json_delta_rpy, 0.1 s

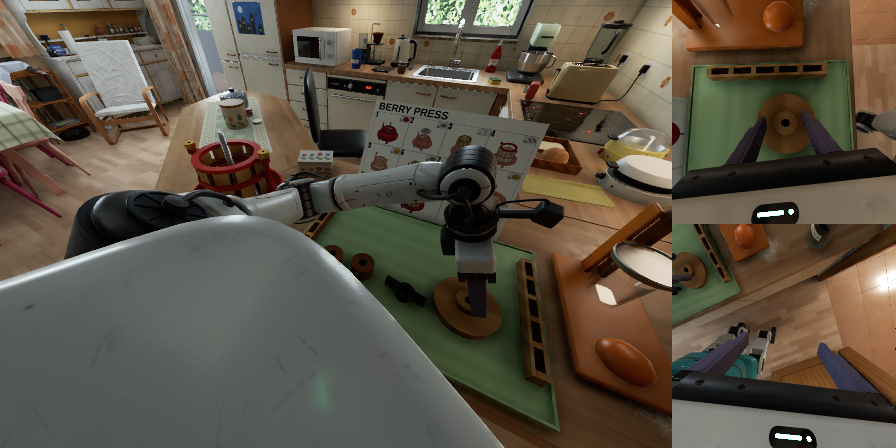R 330 -280 347, 0 0 -100, 0 -100 0, 128. L 462 118 70, 25 -31 -92, -78 -63 0, 66. Base. Head 58 44. Camera 114 69 471, 38 61 -69, 85 -53 0

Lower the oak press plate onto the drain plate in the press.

{"left": {"rotation": {"roll": 0.0, "pitch": 0.0, "yaw": 0.1}}}
